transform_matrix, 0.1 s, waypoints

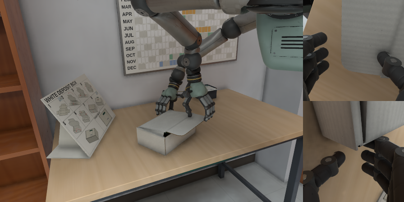R 608 -120 55, -1 64 -77, 8 77 64, 22, tips 0 -21 145, 23 19 147, 0 19 146, -23 19 147. L 378 -64 129, -15 0 -99, 99 -3 -15, 71, tips 0 44 145, 23 -44 147, 0 -44 147, -23 -44 147. Base. Camera -8 697 511, 61 -71 -35, -77 -63 -6
right matrix: -0.997 0.079 -0.013 0.608 0.052 0.767 0.639 -0.120 0.061 0.636 -0.769 0.055; gripper: 0.022; thumb: 0.000 -0.021 0.145; index: 0.023 0.019 0.147; middle: 0.000 0.019 0.146; ring: -0.023 0.019 0.147
left matrix: 0.034 0.989 -0.146 0.378 0.999 -0.034 0.000 -0.064 -0.005 -0.146 -0.989 0.129; gripper: 0.071; thumb: 0.000 0.044 0.145; index: 0.023 -0.044 0.147; middle: 0.000 -0.044 0.147; ring: -0.023 -0.044 0.147
base: 0.000 0.000 0.000

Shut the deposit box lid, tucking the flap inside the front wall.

right matrix: -0.997 0.079 -0.013 0.609 0.052 0.767 0.640 -0.121 0.061 0.637 -0.769 0.056; gripper: 0.023
left matrix: 0.033 0.991 -0.133 0.409 0.999 -0.034 -0.002 -0.065 -0.006 -0.133 -0.991 0.114; gripper: 0.074; thumb: 0.000 0.048 0.146; ring: -0.023 -0.045 0.147
